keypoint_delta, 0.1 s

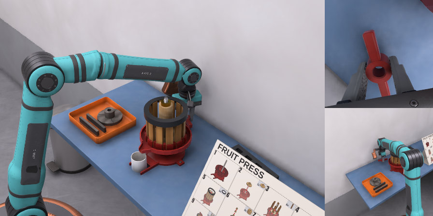R 95 1126 1483, -1 100 0, -95 -1 -32, 34. Camera 1165, 0 59 81, 100 0 0

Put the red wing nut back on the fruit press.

R497434495491499498510499504
